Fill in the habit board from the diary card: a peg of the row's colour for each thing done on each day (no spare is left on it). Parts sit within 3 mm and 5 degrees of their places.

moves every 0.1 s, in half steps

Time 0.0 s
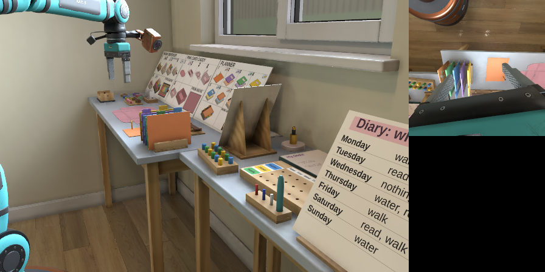C517 R427547581500600500438500579110

R499498498500500500478
R505500489500502500500
R518504474500508500460
R536508454500516500478
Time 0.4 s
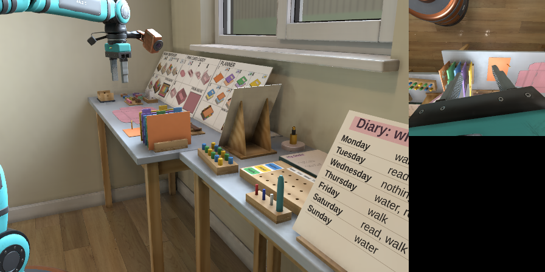C517 R429548579500600500440500580066

R552514438499526502477
R566522424499540502500
R580530413499556502477
R592536408499572502500
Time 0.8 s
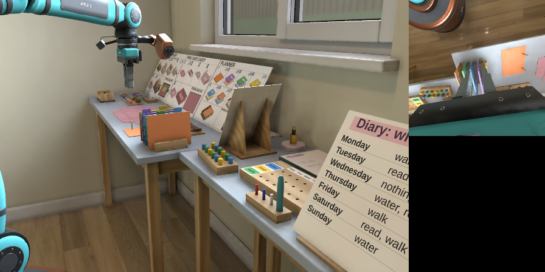C517 R440552567498600500461499592022

R598542408497582503500
R601546411497590503500
R604548416499594504500
R605546420499598504500
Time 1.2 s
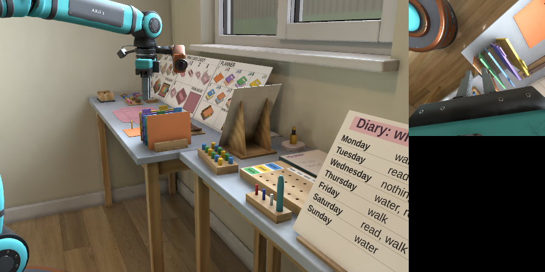C517 R457560553495600501512499599022

R606548423501600504500
R609546428501598504500
R613546429501598504500
R616544432501594502500
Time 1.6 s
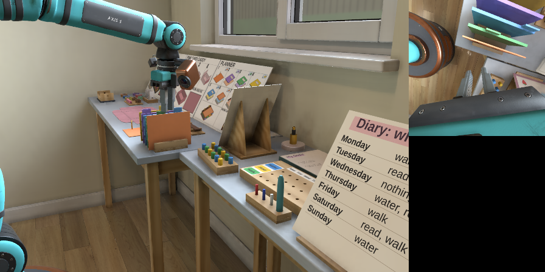C517 R475568541494600506564500577022

R619544435501588502500
R618544441502578501500
R612544445502566501500
R597548454500550500500
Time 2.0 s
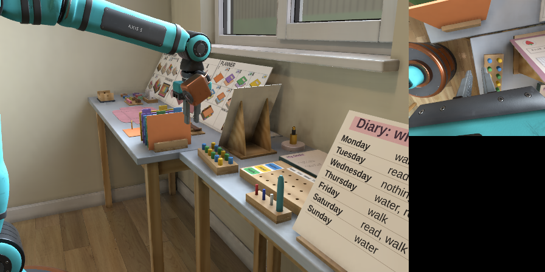C517 R494575531495599510591500542022

R575548466500536500500
R546550478500522500500
R522550490
R507542496
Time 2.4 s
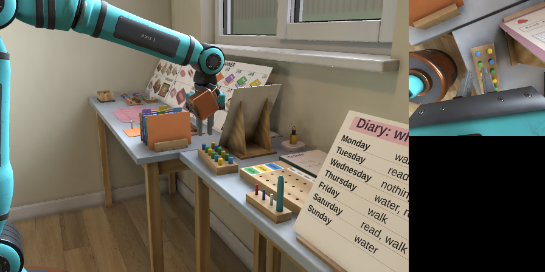C517 R502584528496599510595501530022

R501528498
R500514500
hold
hold
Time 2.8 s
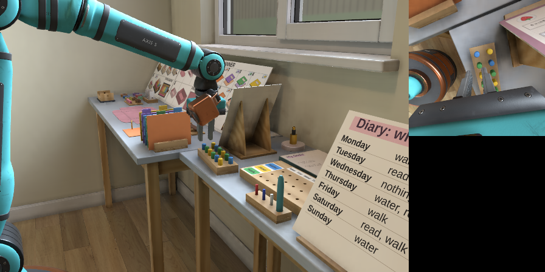C517 R502587528496599510595500530022

R498498499
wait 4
R496496499
hold
hold
R498496499
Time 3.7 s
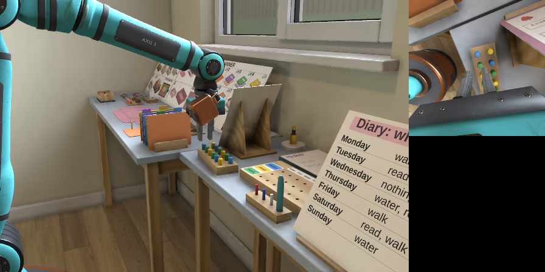C517 R502587528496599510595500530022

hold
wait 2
R505514506500490500500
R511530512500480500500
R513540512
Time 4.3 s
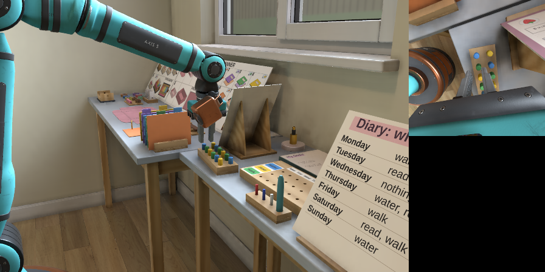C517 R503589528496599510594500535022

R508540509500488500500
R499532502501496498500
R496528499
R498520499
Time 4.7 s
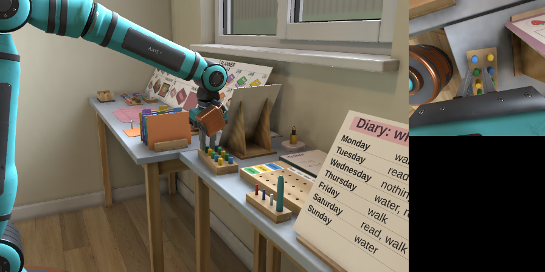C517 R504595529496599510592500539022

hold
R500504500
R498500499
R498498499500500500478
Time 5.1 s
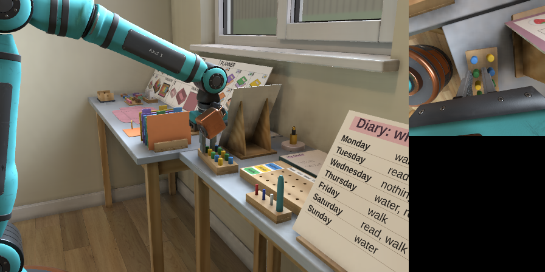C517 R504597529496599510592500539021

hold
hold
hold
R498488499
R498472499
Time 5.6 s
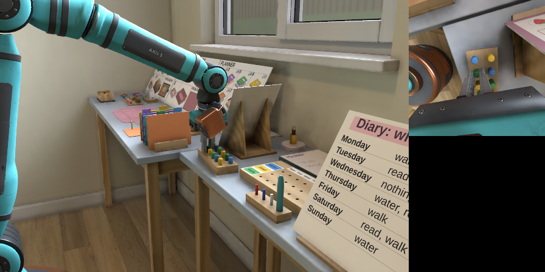C517 R504596529496599510592500539012

R498452499
R498436499
R500428485
R506426460500502500500
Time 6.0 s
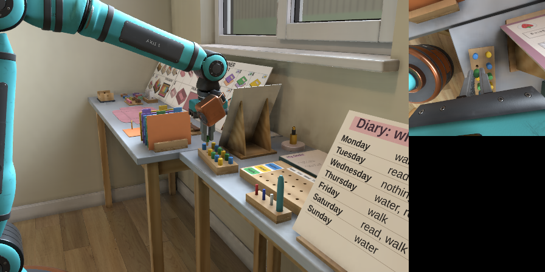C517 R504586528496599510592500539012

R515434427500504500500
R526450399500506500500
R538466386500508500500
R550476381498510499500
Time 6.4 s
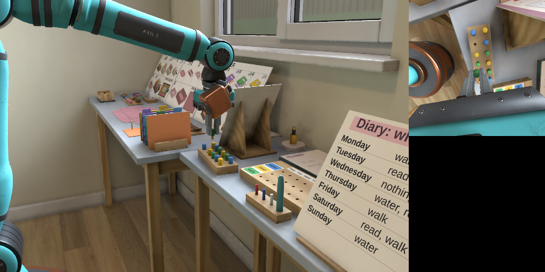C517 R509578512496599511593500536012

R560486382498510499500
R569492387498510499500
R576500391498510499500
R584504398498510499500
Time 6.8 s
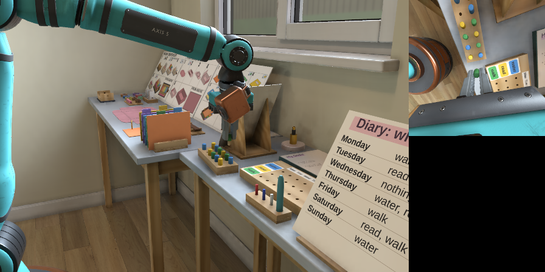C517 R521577494497599510595500530012

R590512406498510499500
R591520416498508499500
R580530432498506499500
R560540451
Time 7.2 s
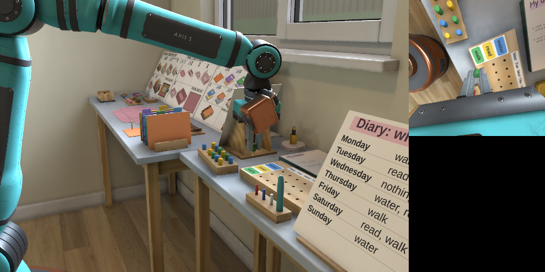C517 R535581480497599510596501526012

R538546470499504498500
R519550485
R506544495501502498500
R500532500
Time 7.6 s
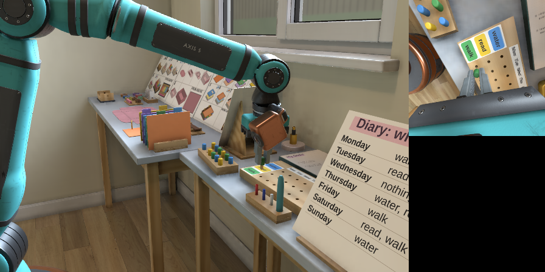C517 R539589478498599510597500525012

R498518501
hold
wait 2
R498498499
R496502501
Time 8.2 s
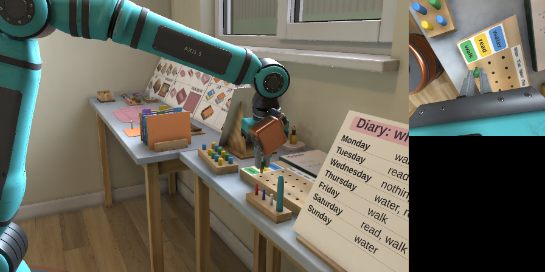C517 R539591478498599510597500525012

R495504503
R494506505
R495506503
R496508501
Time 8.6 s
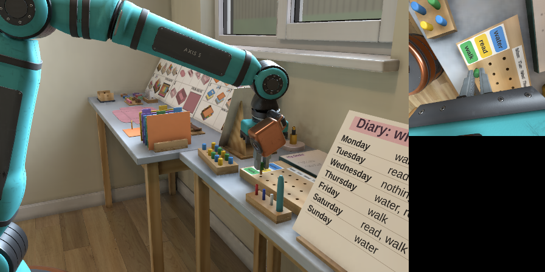C517 R539592478498599510597500525012

R498508499
R498510499
R498510501
R498512501
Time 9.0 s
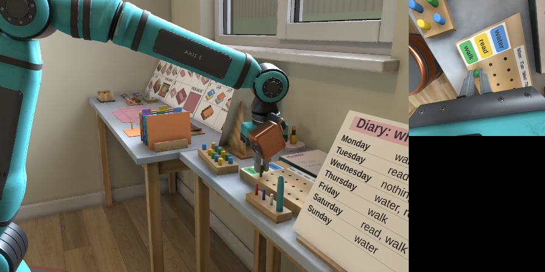C517 R539594478498599510597500525012

R498514501
R498514501
R498510501
R498506501
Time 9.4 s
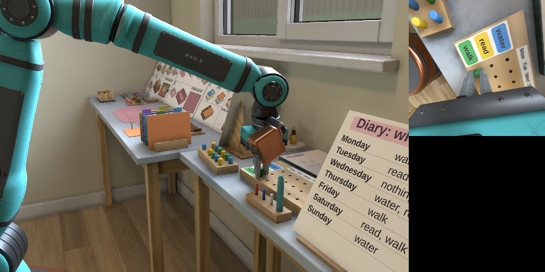C517 R538597478498599510597500525012

R498502501
hold
hold
R498498499
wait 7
R498496499500500500514
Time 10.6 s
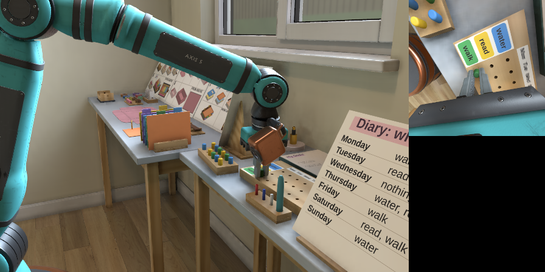C517 R538597478498599510597500525012

R498496499500500500509
hold
R498496501
R498494501
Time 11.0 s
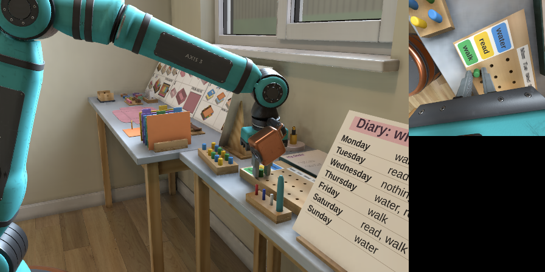C517 R539597478497599510597500525021

R498480501
R498462501
R498442501
R492432506
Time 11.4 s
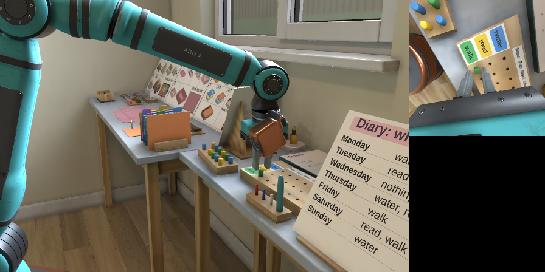C517 R538591478498599510597500525021

R468436524502498501500
R443446546
R417466569506494502500
R406482587508492502500
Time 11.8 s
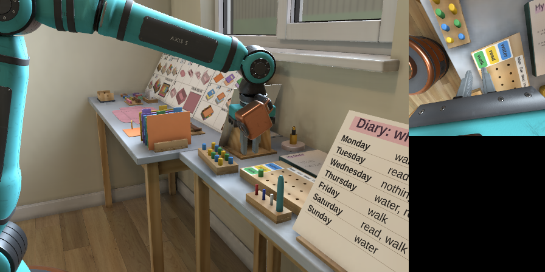C517 R529583486497599512596500527021

R404492601510490503500
R406494608512490503500
R412494614513490504500
R419494618513490506500
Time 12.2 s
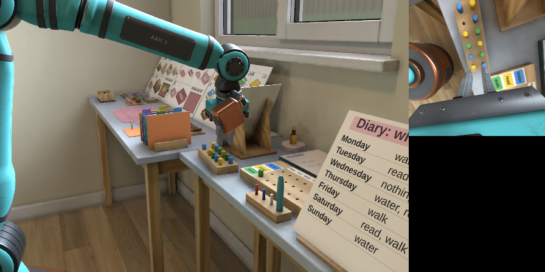C517 R514582504495598518595500532021

R428492625513490506500
R437492628511490505500
R448492628512492503500
R459498619510492503500
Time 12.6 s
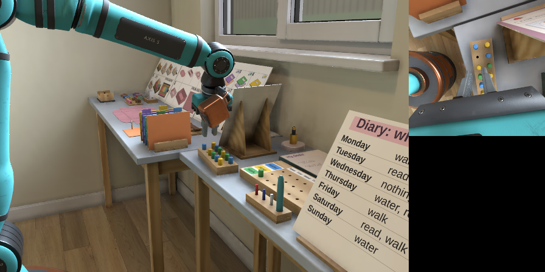C517 R505581525491597523593500537021

R471512598
R482526570505496504500
R490538541
R495542517
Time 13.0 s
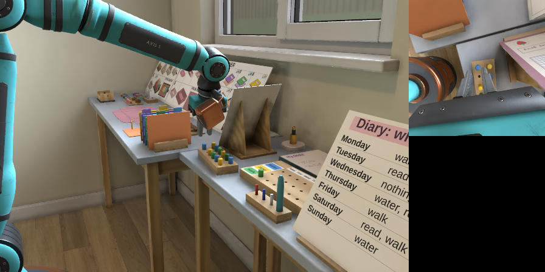C517 R502586536489596525592500539021

R496534505
R498522499
R500508500501500498500
hold
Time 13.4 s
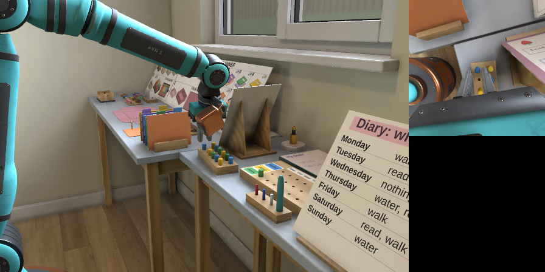C517 R502590536489596525592500539021

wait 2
R498500501
R497504503
R497514503
R499524504
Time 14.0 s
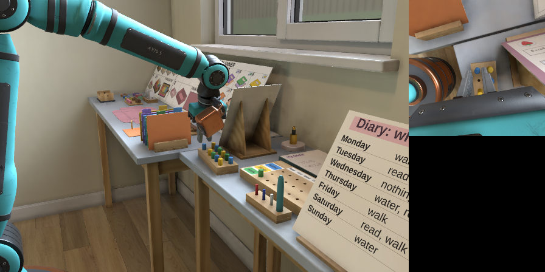C517 R502591537489596525592500539021

R499528502
R498528499
R498518499
R498510499
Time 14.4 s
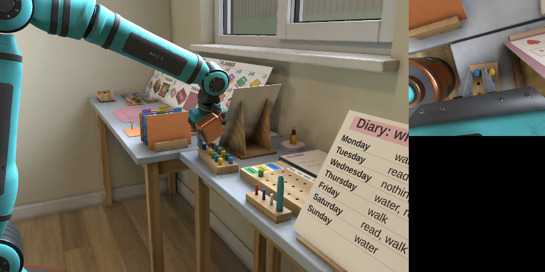C517 R502596537489596525592500539021

R498504499
hold
hold
R498498499500500500479
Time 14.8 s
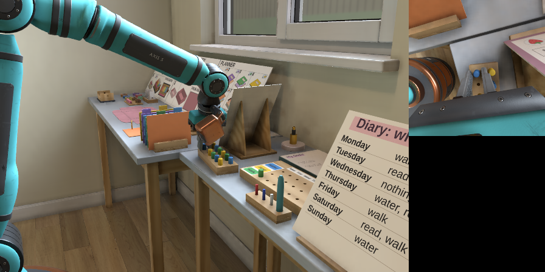C517 R502597537489596525592500539021

hold
hold
hold
R498494499
R498480499
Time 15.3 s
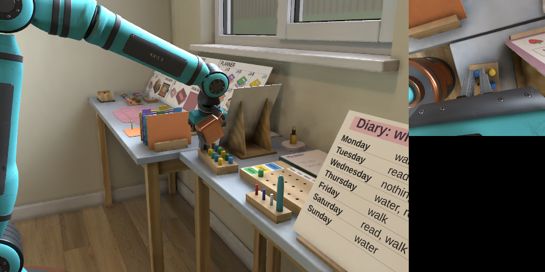C517 R502597537489596525592500539012

R498462499
R500442500
R499430496
R503426470500496500500
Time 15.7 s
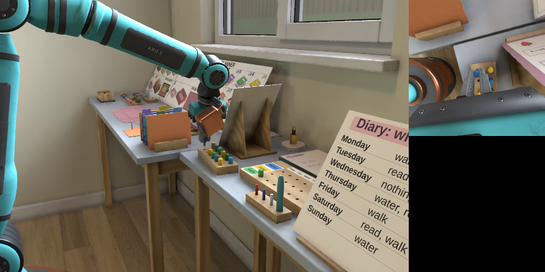C517 R502590537489596525592500539012

R505430439500492500500
R518442405500484500500
R530458384500480500500
R548472379500474500500
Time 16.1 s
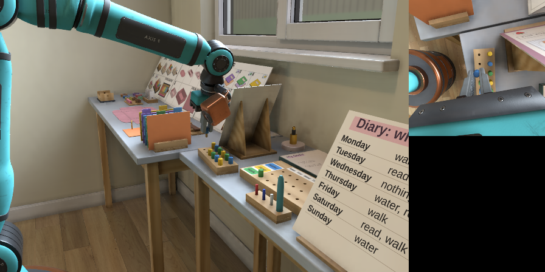C517 R503580526488596525590500544012

R565480379500472500500
R581488388498468499500
R593496396498468499500
R602500407498466499500
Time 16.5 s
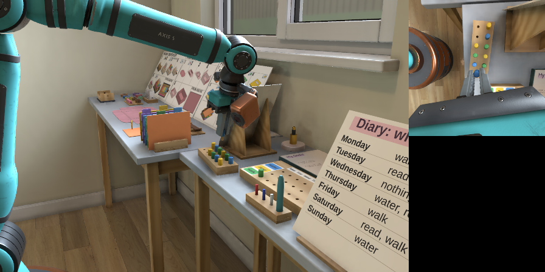C517 R516577505483596522580500560012

R610504416498468499500
R617508428500468500500
R622512438500470500500
R620518446500474500500
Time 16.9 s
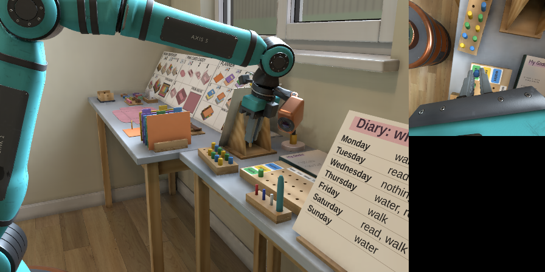C517 R536578492479596519567500574012

R614522454498480499500
R591532466499484498500
R567540478
R537546488501494498500
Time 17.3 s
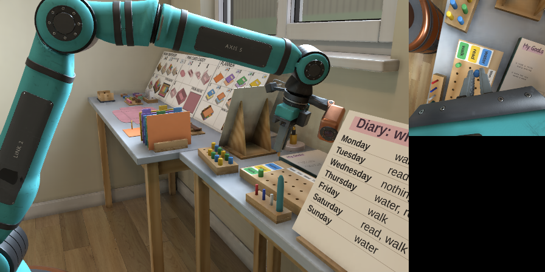C517 R553583486478596516559500581012

R516546496
R502538499
R499524502
R498510501
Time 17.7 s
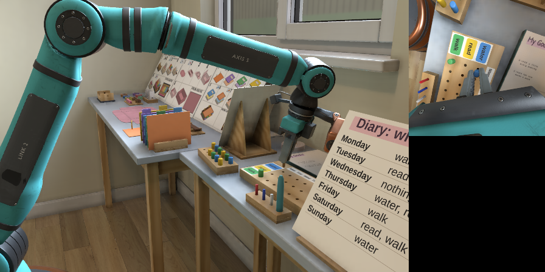C517 R555590485478596516558500581012

hold
hold
R498498499
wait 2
R498500501
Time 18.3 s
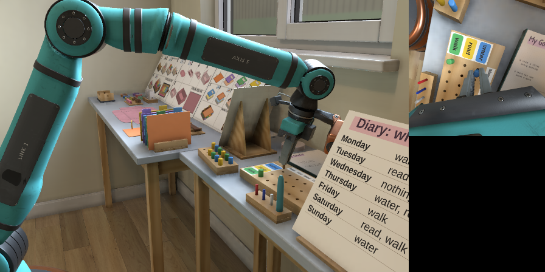C517 R555591485478596516558500581012

R497504503
R497508503
R497510503
R498510501
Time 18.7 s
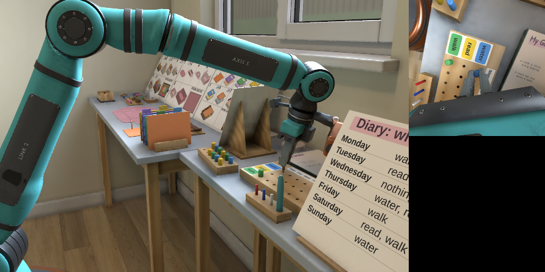C517 R555592485478596516558500581012

R498510501
R498512499
R498512499
R498514499
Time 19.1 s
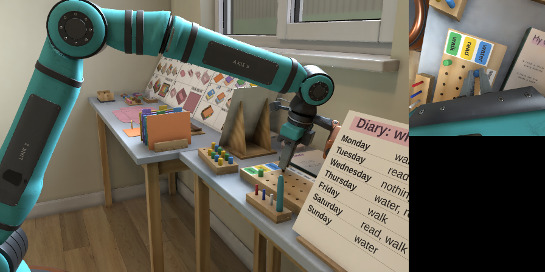C517 R555595485478596516558500581012

R498512501
R498510501
hold
hold
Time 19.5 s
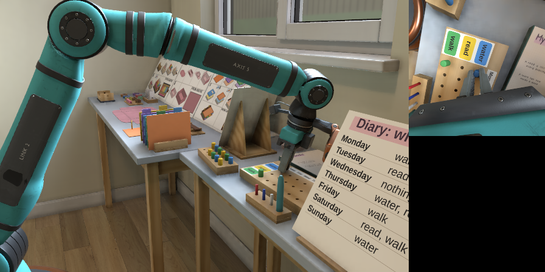C517 R555597485478596516558500581012

hold
R498498499500500500514
R498498499500500500508
hold
hold
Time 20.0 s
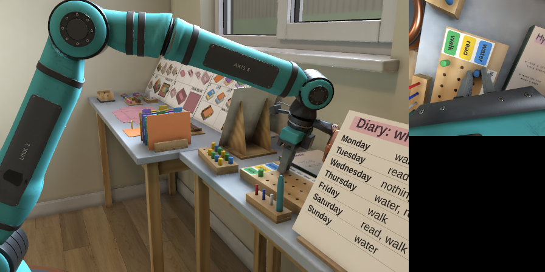C517 R555597485477596516558500581020

R498492501
R498478501
R498460499
R498440499
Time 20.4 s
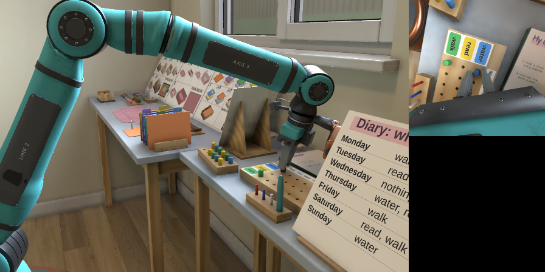C517 R555593485478596516558500581020

R491430502
R467436511500502500500
R437446523500506500500
R410466536500510500500
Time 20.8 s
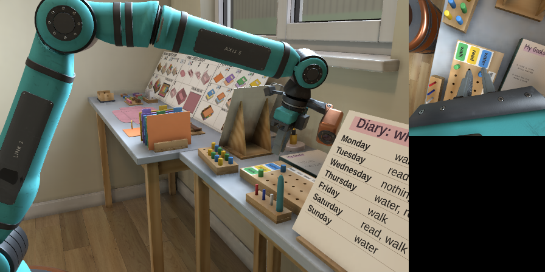C517 R549584488478596517560500580020

R395480546500512500500
R389492557500514500500
R391494566500516500500
R396494576500518500500
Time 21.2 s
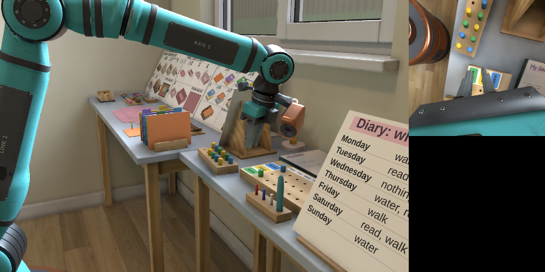C517 R531582497480596518566500575020

R406492585500516500500
R419492591500514500500
R434494591500512500500
R453508576
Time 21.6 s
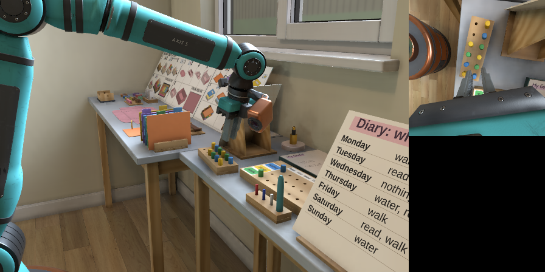C517 R518582512481596519572500569020

R471524556502506501500
R487538531
R494542513
R497534503
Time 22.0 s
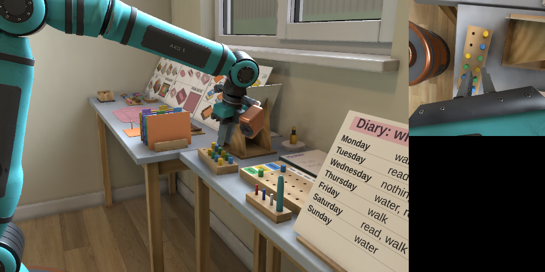C517 R516588517481596520574500568020

R498522499500500500500
hold
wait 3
R496498501
R495502503
